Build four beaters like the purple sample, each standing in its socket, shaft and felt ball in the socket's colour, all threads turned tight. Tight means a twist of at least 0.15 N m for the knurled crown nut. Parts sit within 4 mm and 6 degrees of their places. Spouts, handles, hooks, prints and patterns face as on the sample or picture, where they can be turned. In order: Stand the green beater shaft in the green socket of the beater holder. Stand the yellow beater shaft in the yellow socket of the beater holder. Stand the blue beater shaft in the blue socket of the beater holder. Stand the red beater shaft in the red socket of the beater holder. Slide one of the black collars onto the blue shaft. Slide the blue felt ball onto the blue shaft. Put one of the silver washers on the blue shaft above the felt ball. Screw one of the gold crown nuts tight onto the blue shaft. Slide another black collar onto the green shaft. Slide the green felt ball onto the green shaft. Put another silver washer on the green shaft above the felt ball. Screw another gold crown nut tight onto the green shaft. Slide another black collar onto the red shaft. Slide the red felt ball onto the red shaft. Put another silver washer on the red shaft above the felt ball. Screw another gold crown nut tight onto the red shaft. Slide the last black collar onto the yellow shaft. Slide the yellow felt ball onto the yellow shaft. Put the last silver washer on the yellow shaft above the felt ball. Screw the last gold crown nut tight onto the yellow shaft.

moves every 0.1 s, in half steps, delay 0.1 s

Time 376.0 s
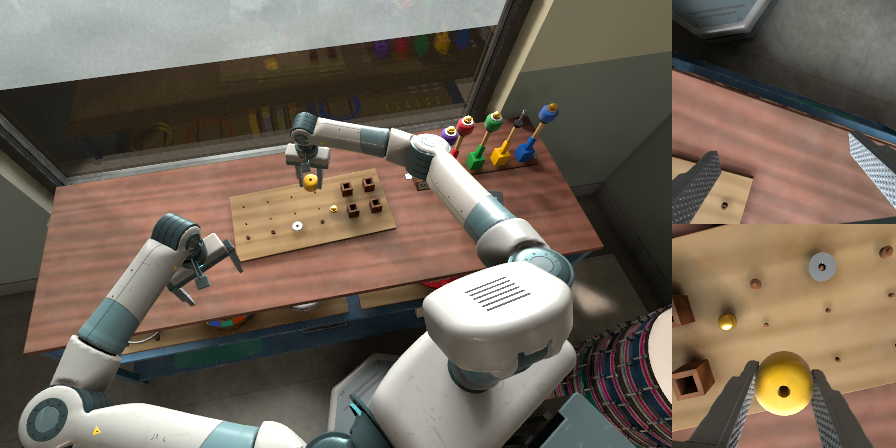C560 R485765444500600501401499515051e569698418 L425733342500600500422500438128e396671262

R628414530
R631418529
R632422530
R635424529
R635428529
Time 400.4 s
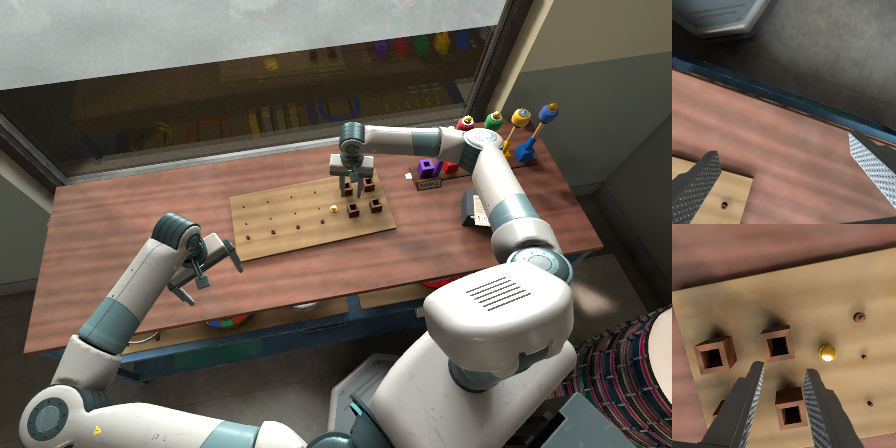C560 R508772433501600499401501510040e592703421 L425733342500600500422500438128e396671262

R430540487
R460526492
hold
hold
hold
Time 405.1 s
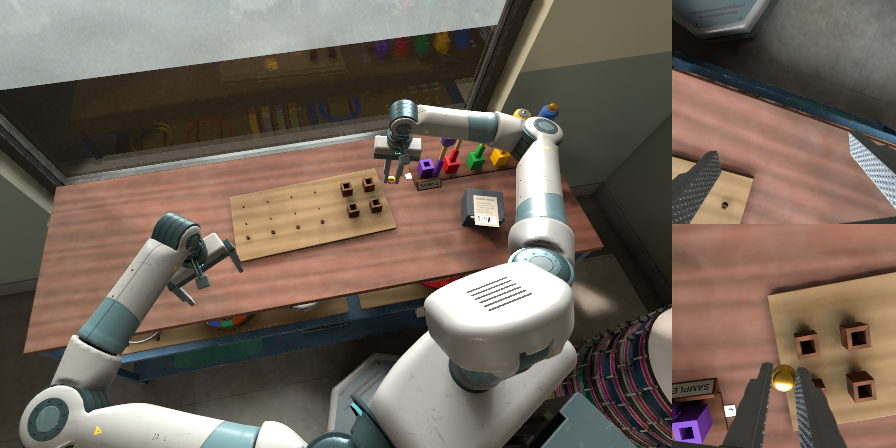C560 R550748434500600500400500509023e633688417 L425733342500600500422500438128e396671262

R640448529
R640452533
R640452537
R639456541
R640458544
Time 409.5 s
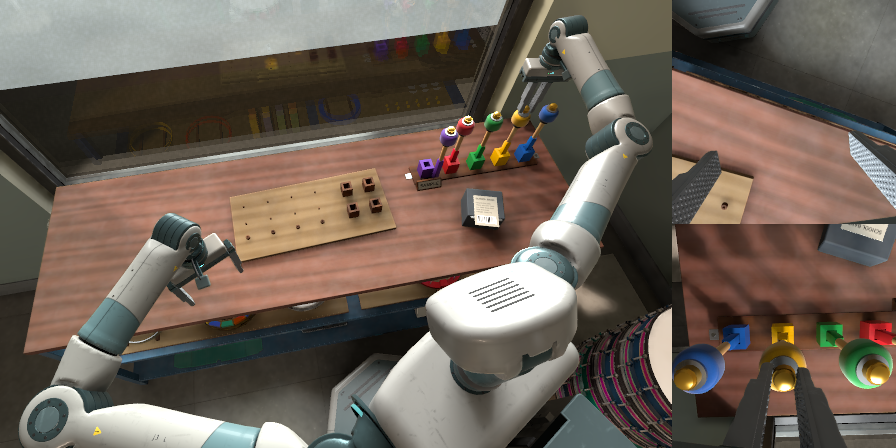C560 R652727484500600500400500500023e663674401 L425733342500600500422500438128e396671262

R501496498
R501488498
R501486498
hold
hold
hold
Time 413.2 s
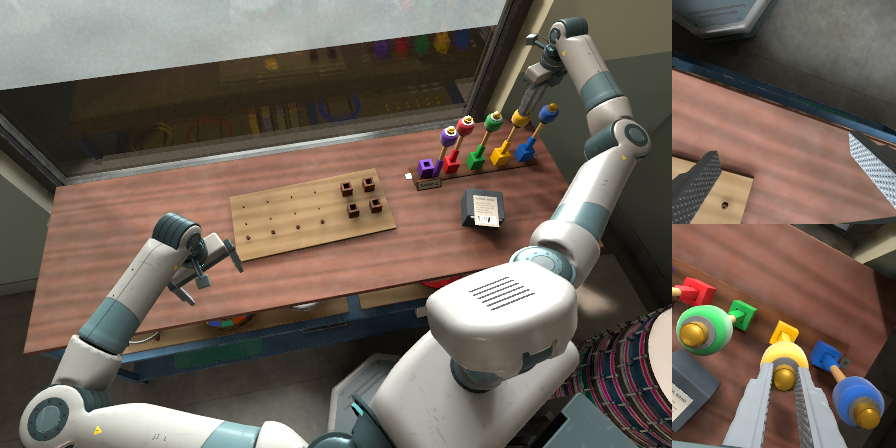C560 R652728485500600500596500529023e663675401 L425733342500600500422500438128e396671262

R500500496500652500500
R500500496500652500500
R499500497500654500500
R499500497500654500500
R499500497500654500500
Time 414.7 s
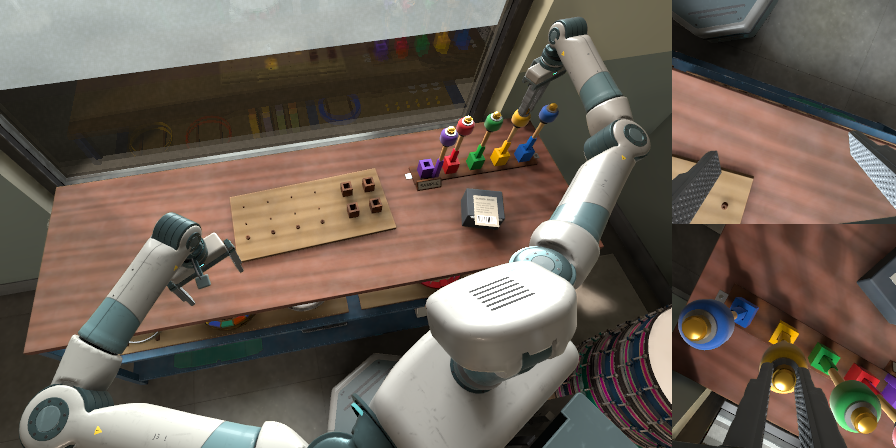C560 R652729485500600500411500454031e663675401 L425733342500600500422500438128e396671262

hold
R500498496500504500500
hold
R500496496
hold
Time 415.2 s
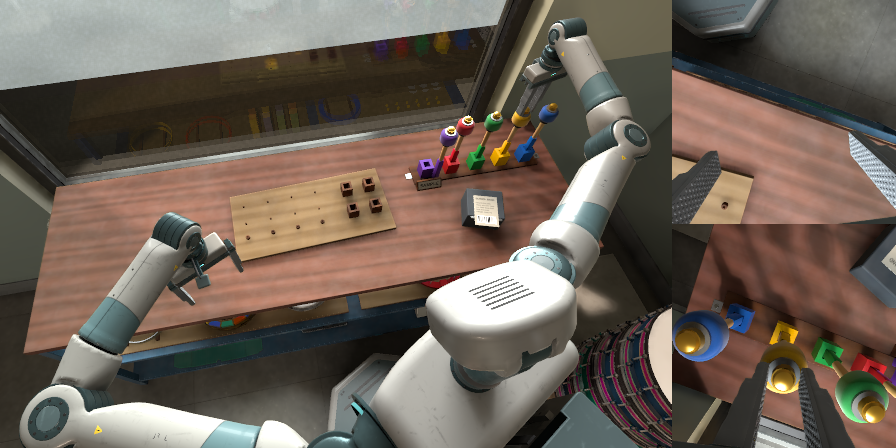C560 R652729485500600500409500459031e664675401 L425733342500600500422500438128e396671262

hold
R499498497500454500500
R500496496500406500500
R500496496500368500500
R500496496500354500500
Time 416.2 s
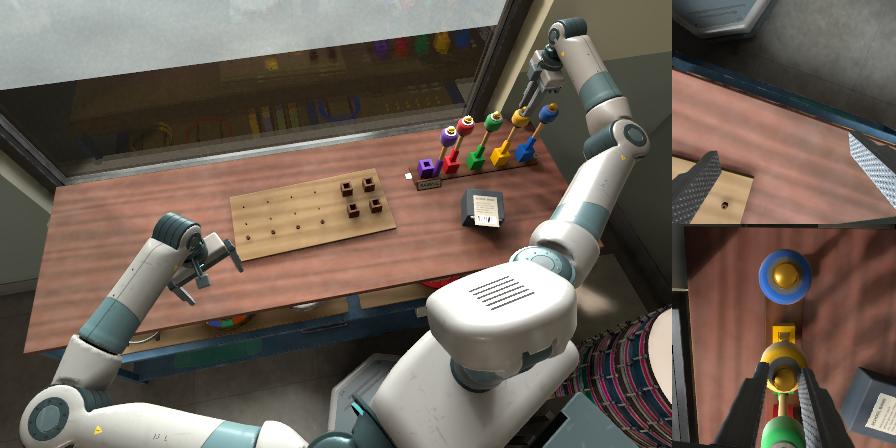C560 R652729485500600499526499403031e663675401 L425733342500600500422500438128e396671262

R500496496502348501500
R500496496502348501500
R500496496500348500500
R501496498500346500500
R501496498500346500500e496496505
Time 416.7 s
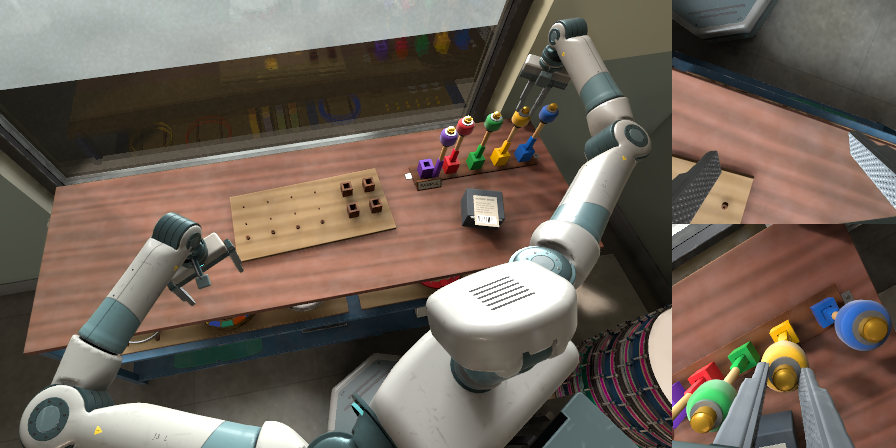C560 R652729484500600500596500473031e663675401 L425733342500600500422500438128e396671262

R499496497500346500500
R500496496500348500500
R500496496500348500500
R500498496500348500500
R499496497500348500500
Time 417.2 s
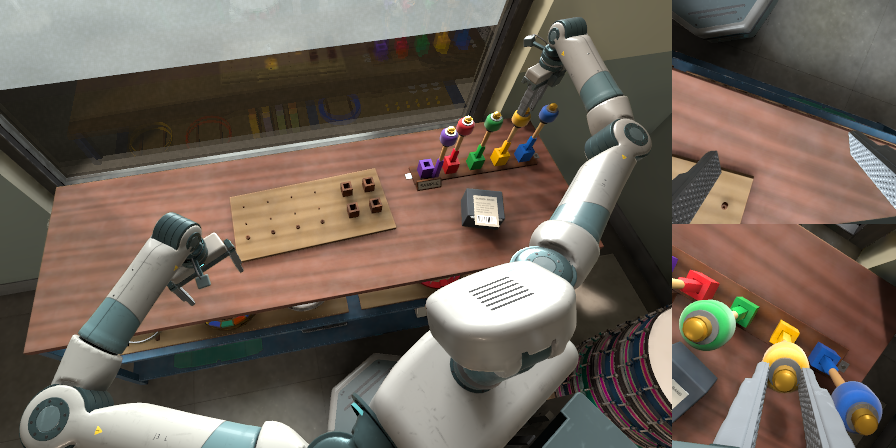C560 R652729484500600500571500570031e663675401 L425733342500600500422500438128e396671262

R499496497500346500500
R499496497500346500500
R500496496500346500500
R502498496500348500500
R502496496500348500500
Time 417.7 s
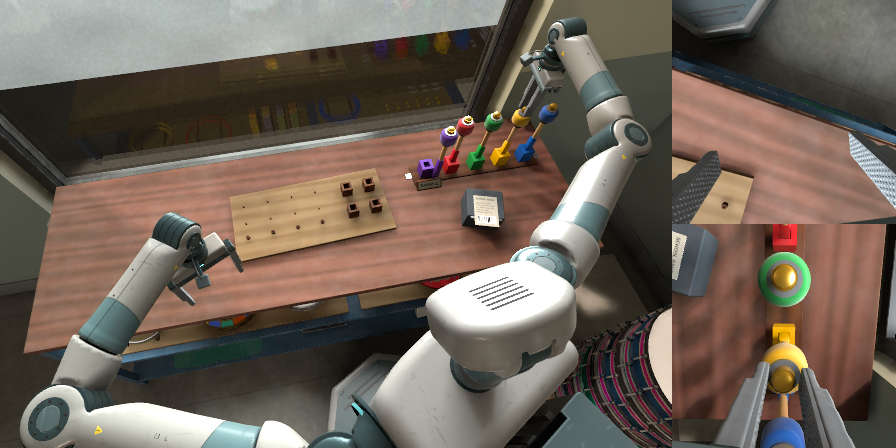C560 R652729484500600500465500594031e664675401 L425733342500600500422500438128e396671262

R502498496500348500500
R499496497500348500500
R499498497500346500500
R499496497500354500500
R500496496500394500500
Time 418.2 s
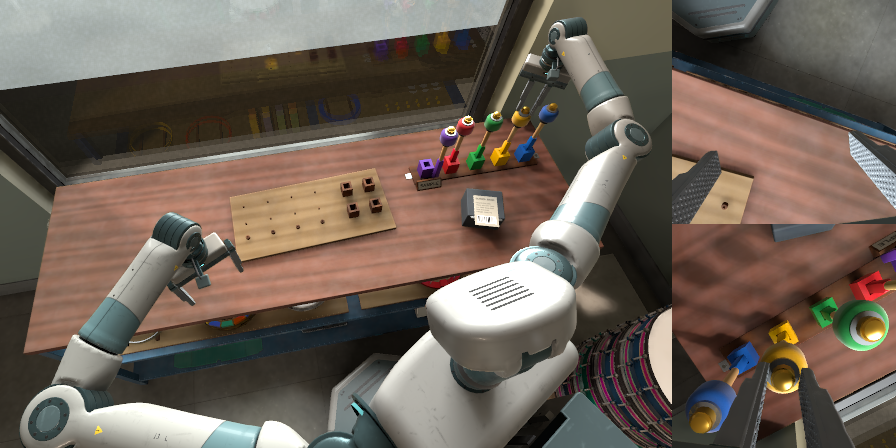C560 R652729485500600500402500519031e664675401 L425733342500600500422500438128e396671262

R500496496500438500500
hold
R500498496500492500470
hold
hold
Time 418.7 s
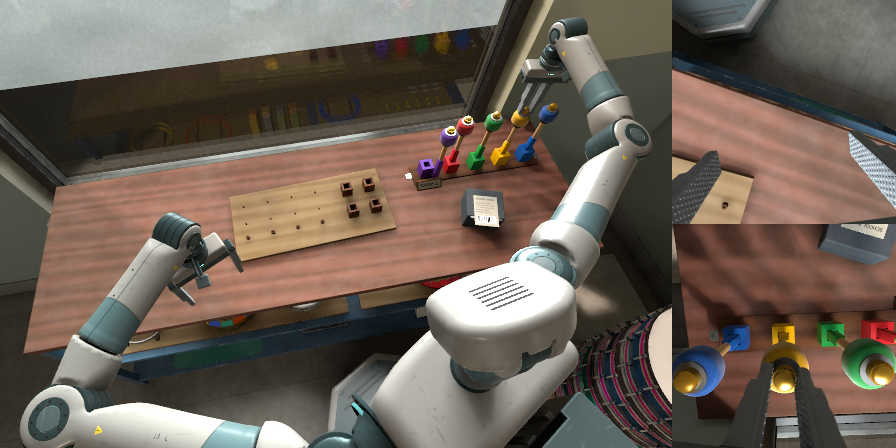C560 R652728484500600500400500501023e664675401 L425733342500600500422500438128e396671262

hold
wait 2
R499498497500546500500
R499498497500592500500
R499498497500632500500
R499498497500646500500
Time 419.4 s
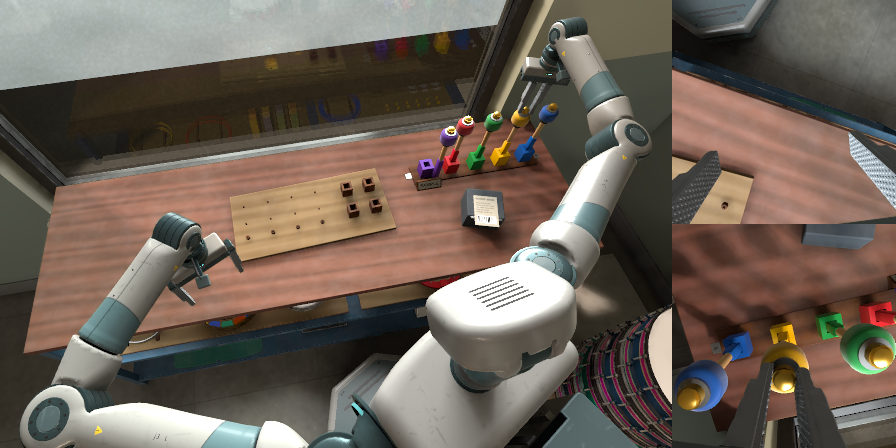C560 R652728484500600500407500537023e664675401 L425733342500600500422500438128e396671262

R499498497500650500500
R500498496500652500500
R500498496500652500500
R500498496500652500500
R500498496500652500500
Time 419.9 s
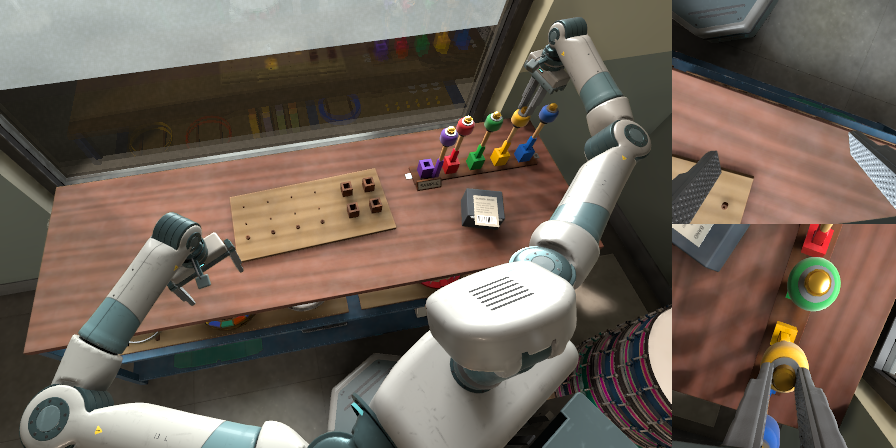C560 R652729485500600500494500600023e664675401 L425733342500600500422500438128e396671262

R500498496500652500500
R499498497500652500500
R499498497500652500500
R499498497500652500500
R500498496500652500500
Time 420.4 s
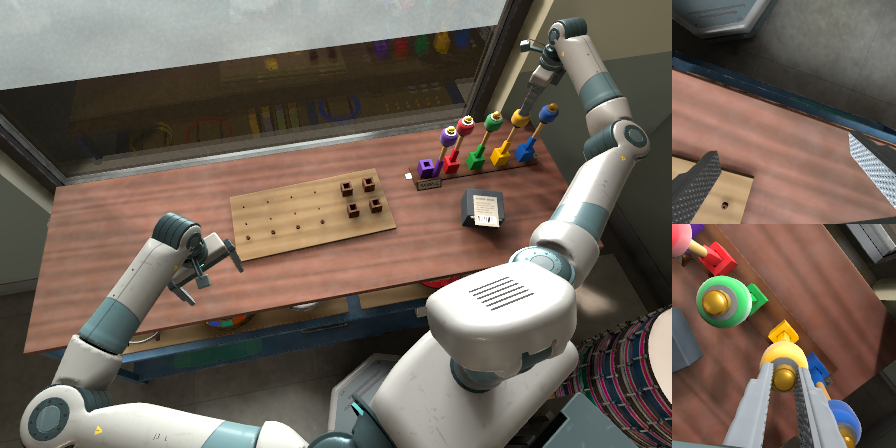C560 R652729485500600500577500564023e663676401 L425733342500600500422500438128e396671262

R500498496500652500500e498492504
R500498496500652500500
R499498497500652500500
R499498497502652501500
R499498497502652501500
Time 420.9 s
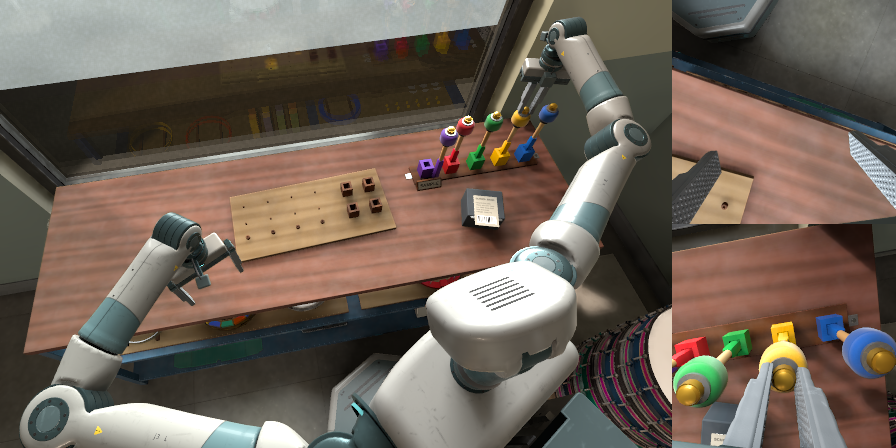C560 R652729485500600500594499466023e663675401 L425733342500600500422500438128e396671262

R500498496502652501500
R499498497502652501500
R499498497500652500500
R499498497500652500500
R499498497502652501500
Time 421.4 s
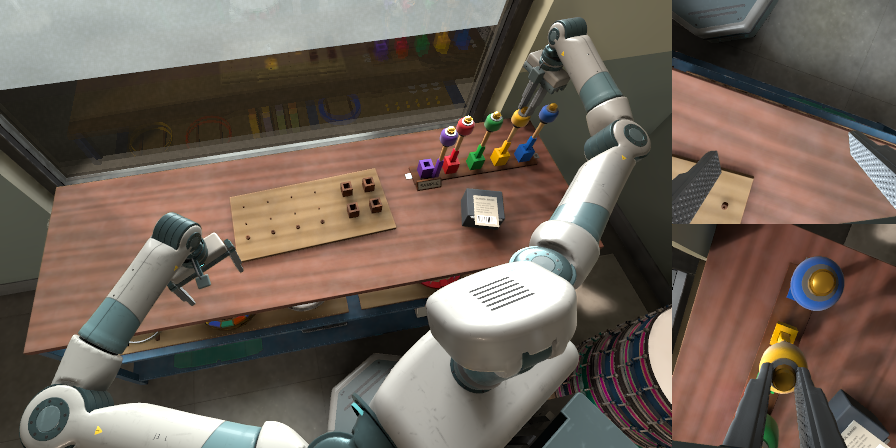C560 R652729485500600500519500402023e663675401 L425733342500600500422500438128e396671262

R499498497502652501500
R500498496502652501500
R499498497500652500500e497496503
R499498497500644500500
R499498497500610500500
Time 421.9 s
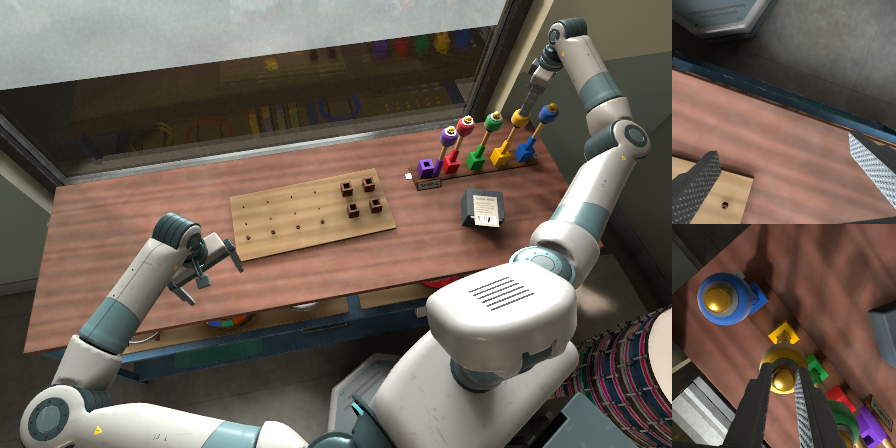C560 R652729484500600500425500433023e663675401 L425733342500600500422500438128e396671262

R499498497500570500510
R500498496500534500508
hold
R502498496
hold
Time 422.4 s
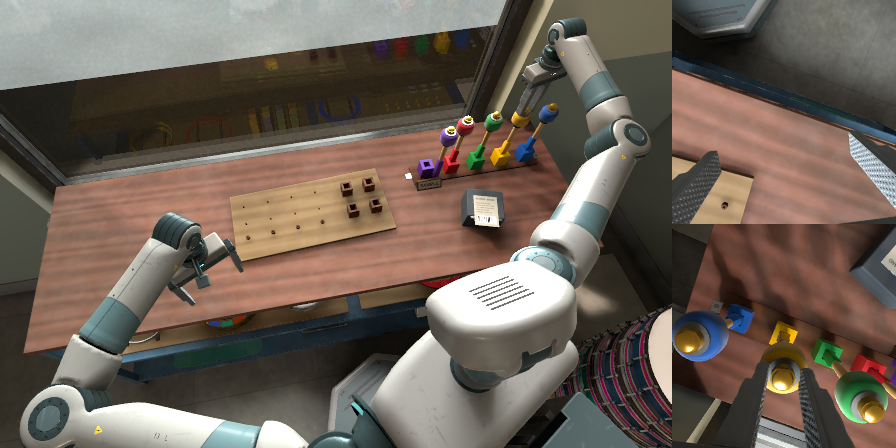C560 R652729484500600500409500460031e663675401 L425733342500600500422500438128e396671262

hold
hold
R499496497502452501500
R499496497502406501500
R500496496500368500500
R500496496500354500500
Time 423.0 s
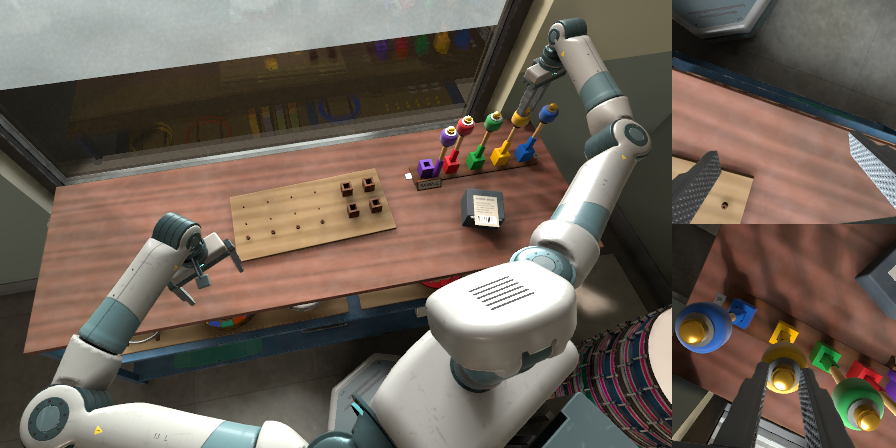C560 R652729485500600500423500436031e664675401 L425733342500600500422500438128e396671262

R500498496500350500500
R499498497500348500500
R499498497500346500500
R500496496500346500500
R500496496502346501500
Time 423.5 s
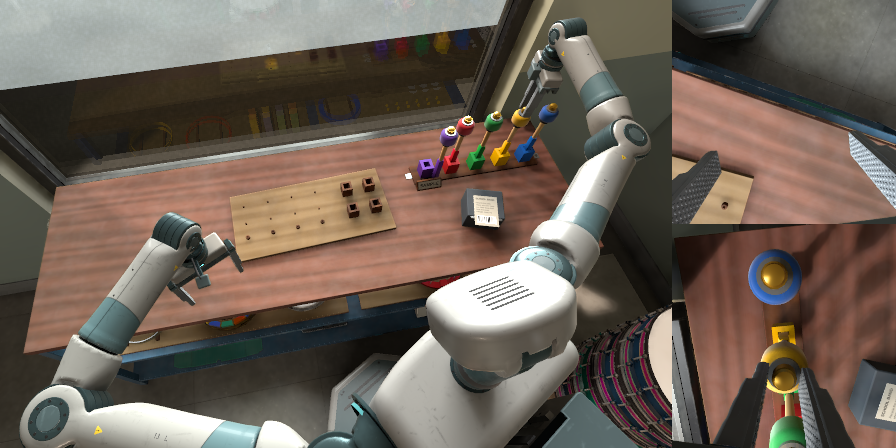C560 R652729485500600499526499403031e663675401 L425733342500600500422500438128e396671262

R500496496502348501500
R502496496502348501500
R501496498500348500500
R501498498500346500500
R499498497500346500500
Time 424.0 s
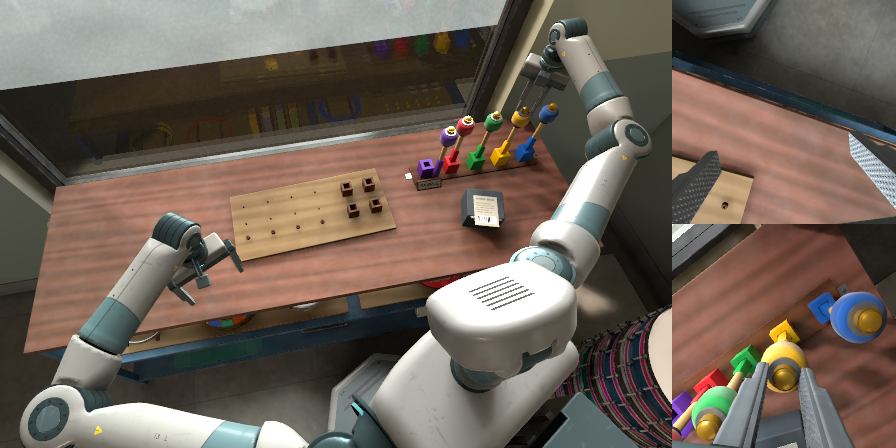C560 R652729484500600500593500464031e663675401 L425733342500600500422500438128e396671262

R499498497500346500500
R500496496500348500500
R500496496500348500500
R500496496500348500500
R499496497502346501500
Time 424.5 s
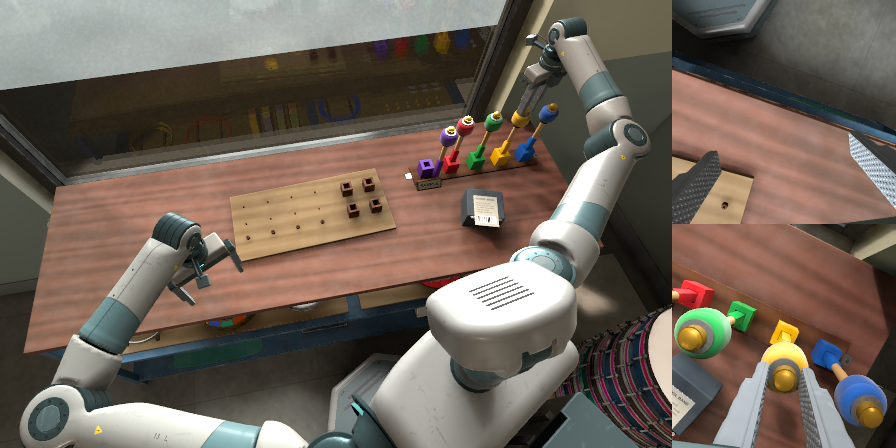C560 R652729484500600499578500562031e663675401 L425733342500600500422500438128e396671262

R499498497500346500500
R499498497500346500500
R500498496500348500500
R500496496500348500500
R500496496500348500500
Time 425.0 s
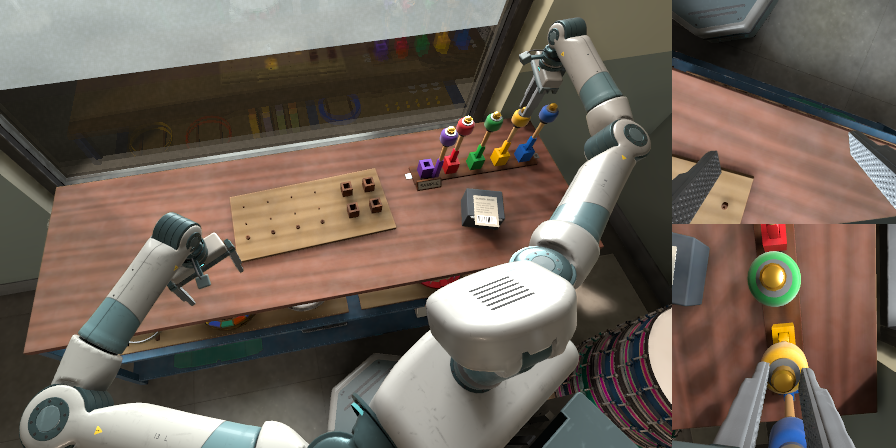C560 R652729485500600500485500599031e664675401 L425733342500600500422500438128e396671262

R500496496500348500500
R499496497500348500500
R499496497500346500500
R499496497500354500500
R500496496500392500500
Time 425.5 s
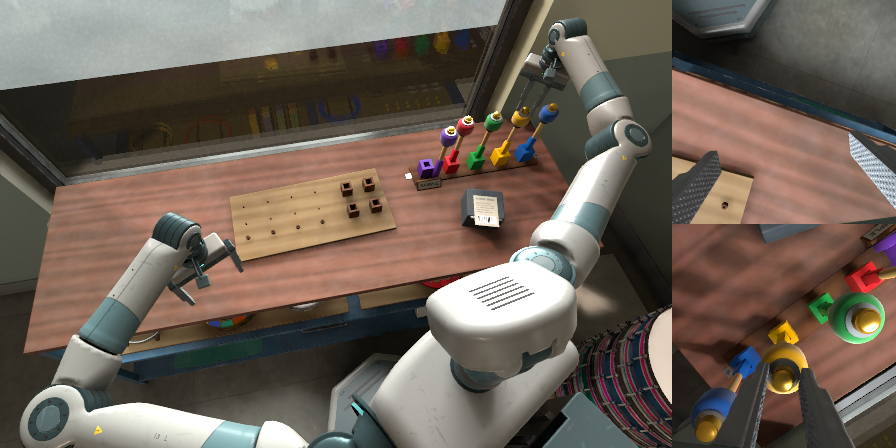C560 R652729485500600500407500537031e664675401 L425733342500600500422500438128e396671262

hold
hold
R501498498500494500469
Re495494502
hold
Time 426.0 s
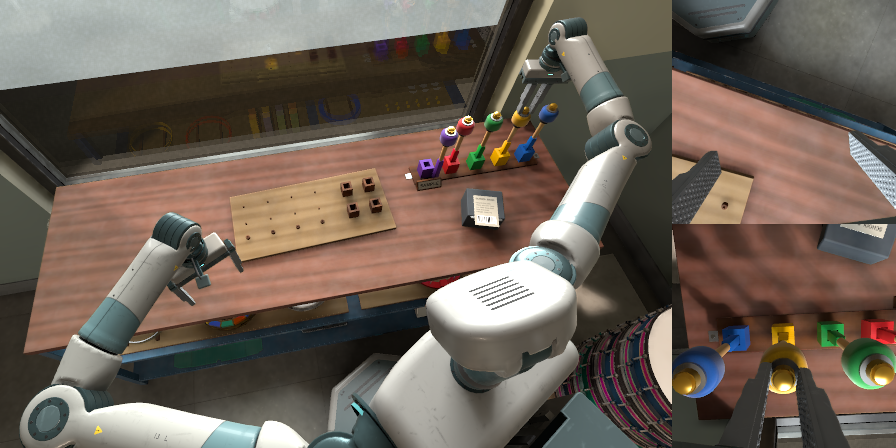C560 R652729485500600500400500501023e663675401 L425733342500600500422500438128e396671262

hold
hold
hold
hold
R500498496500546500500
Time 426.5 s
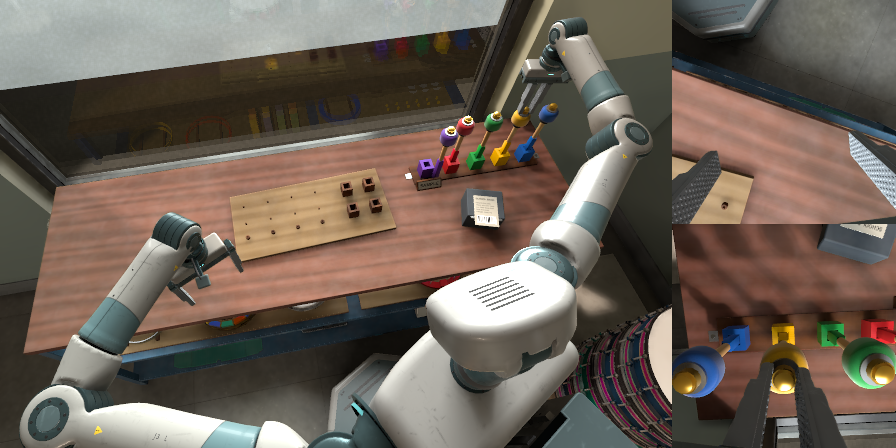C560 R652729485500600500400500501023e664674401 L425733342500600500422500438128e396671262

R500498496500592500500
R500498496500630500500
R499498497500644500500
R499498497500650500500
R499498497500652500500
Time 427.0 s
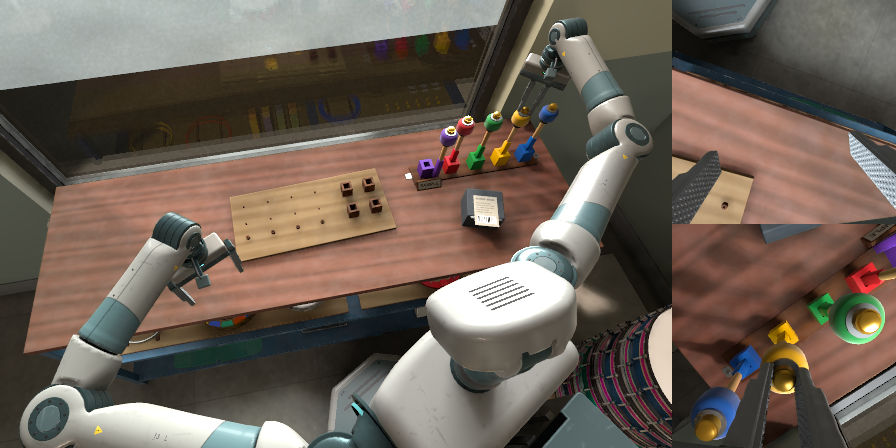C560 R652729485500600500429500571023e664674401 L425733342500600500422500438128e396671262

R500498496500652500500
R500498496500652500500
R500498496500652500500
R500498496500652500500
R500498496500652500500
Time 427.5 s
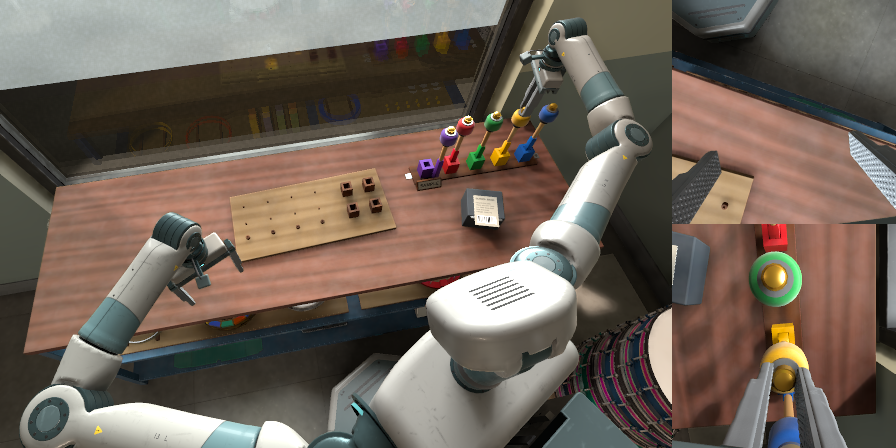C560 R652729485500600500525500597023e664675401 L425733342500600500422500438128e396671262

R500498496500652500500
R500498496499652502500
R500498496499652502500
R499498497499652502500
R499498497500652500500
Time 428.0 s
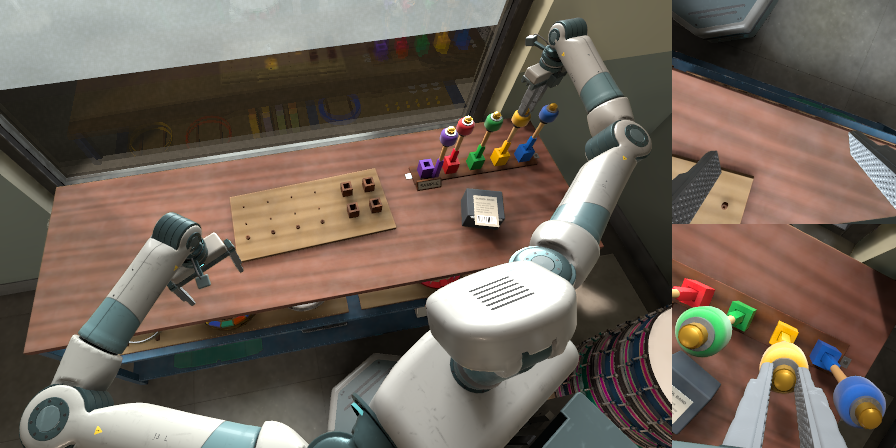C560 R652729484500600500596500528023e664675401 L425733342500600500422500438128e396671262

R499498497500652500500
R497498497500652500500
R500498496500652500500
R499498497500652500500e497496503
R499498497500652500500
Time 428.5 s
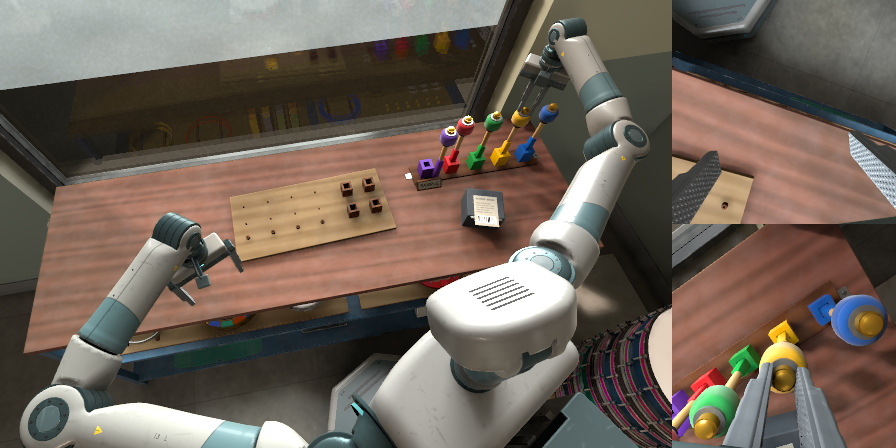C560 R652729485500600500573500431023e663676401 L425733342500600500422500438128e396671262

R499500497500652500500
R499500497500652500500
R500500496502652501500
R499500497502652501500
R499500497502652501500
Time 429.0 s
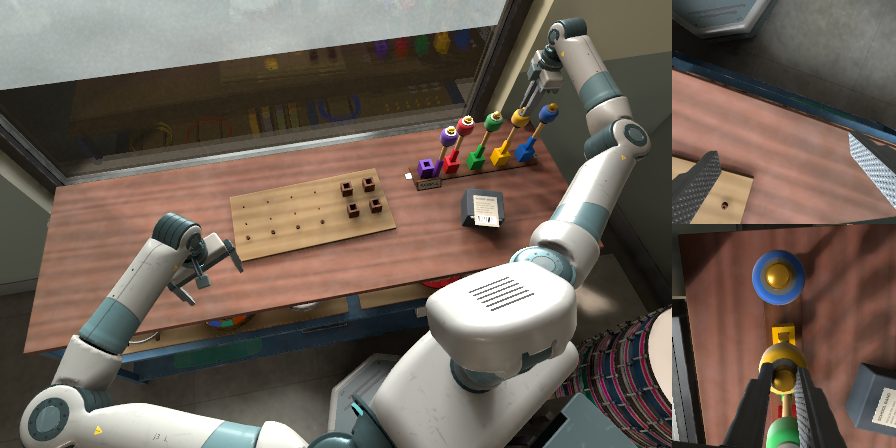C560 R652729484500600500478500403023e663675401 L425733342500600500422500438128e396671262

R499500497500650500500
R499500497500644500500
R499500497500610500500
R499500497500570500510
R499498497500532500508
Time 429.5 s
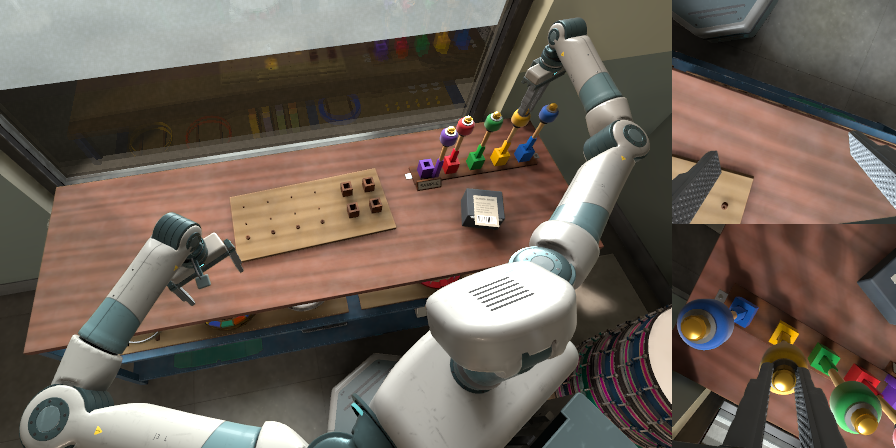C560 R652729485500600500411500454033e663676401 L425733342500600500422500438128e396671262

hold
R500496496
hold
hold
hold
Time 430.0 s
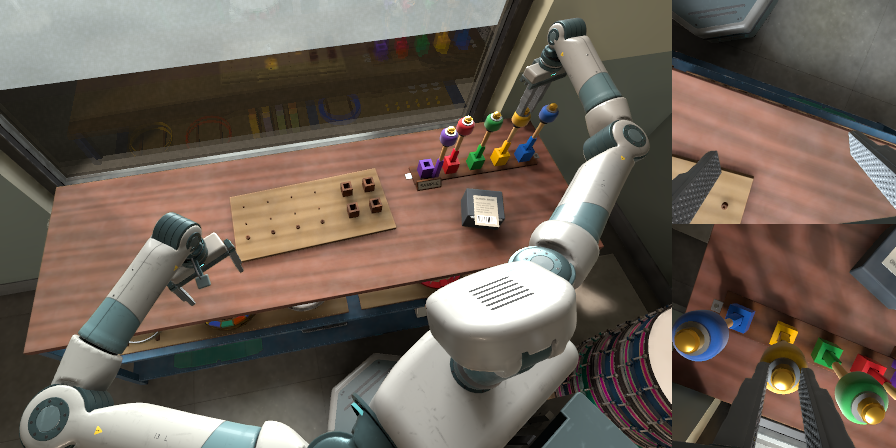C560 R652729484500600500409500458031e663676401 L425733342500600500422500438128e396671262

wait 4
R500496496
hold
hold
R500496496502454501500
R500498496502408501500
R502496496500368500500
R502496496500354500500
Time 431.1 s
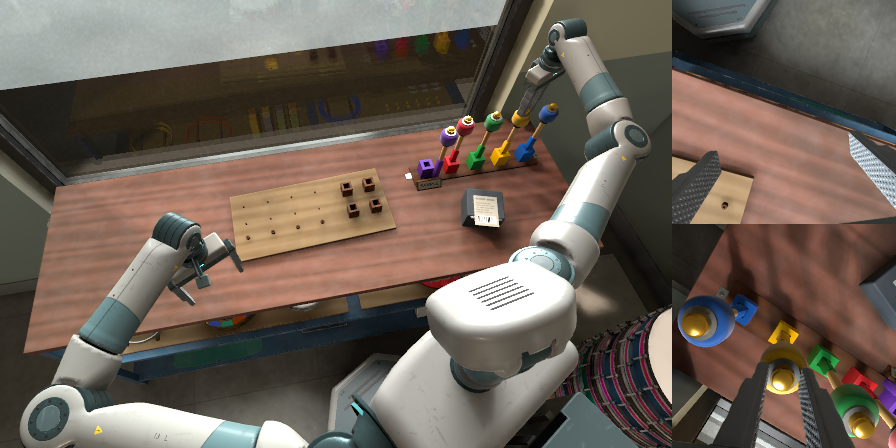C560 R652729484500600500430500428031e664676401 L425733342500600500422500438128e396671262

R502496496500350500500
R499498497500348500500
R499498497500348500500
R499496497500348500500e497494503
R500496496500348500500
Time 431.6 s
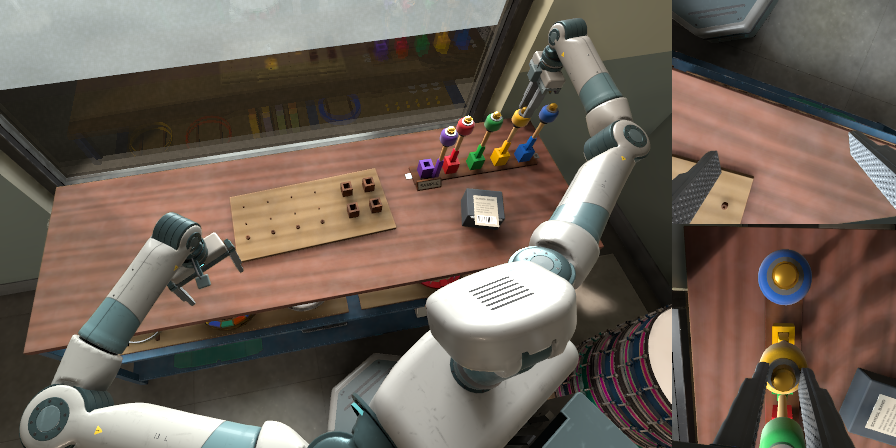C560 R652729484500600499526500403031e663675401 L425733342500600500422500438128e396671262

R500496496502346501500
R500498496500346500500
R500496496500346500500
R499496497500348500500
R501496498500348500500
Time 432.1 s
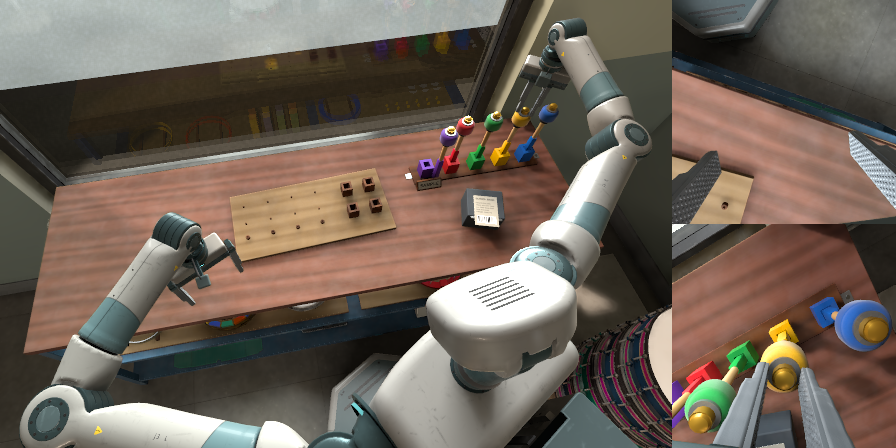C560 R652729484500600499597500474031e664675401 L425733342500600500422500438128e396671262

R501498498500348500500
R502498496500346500500
R500498496500346500500
R500496496500346500500
R500496496500348500500
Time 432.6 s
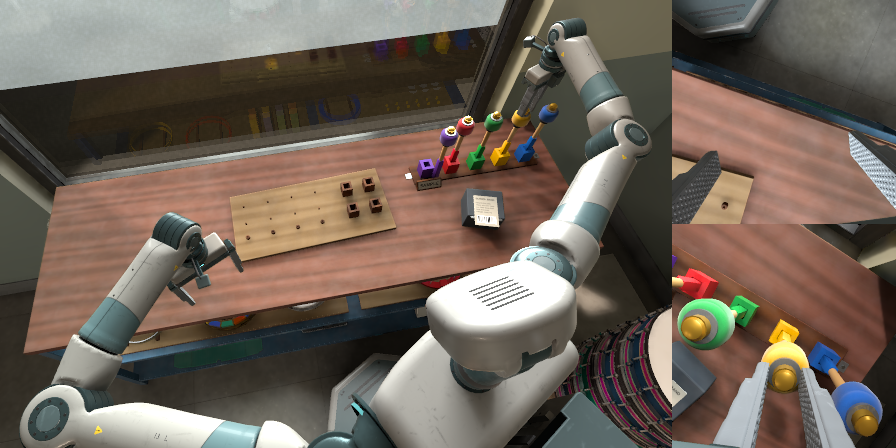C560 R652729484501600500571500571031e664675401 L425733342500600500422500438128e396671262

R499496497499348502500
R499496497499348502500
R499496497500348500500
R500496496500346500500
R500498496500346500500
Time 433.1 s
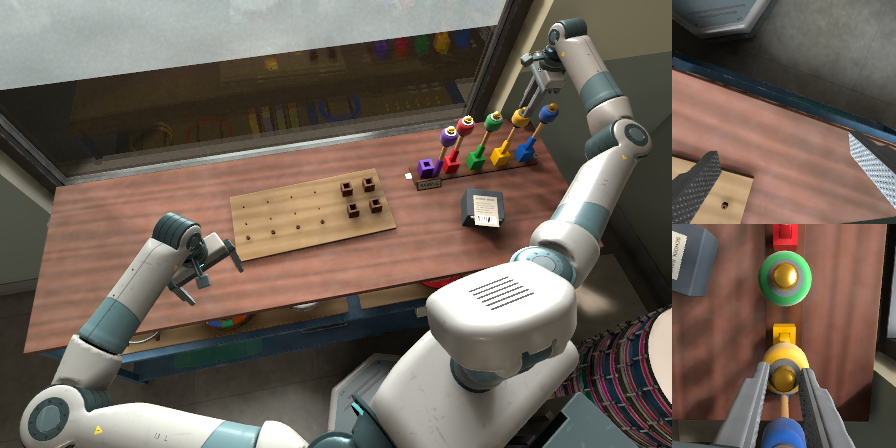C560 R652729484500600500475500597031e664675401 L425733342500600500422500438128e396671262

R500498496500346500500
R499498497500348500500
R499496497500348500500
R501496498500356500500
R502496496500394500500
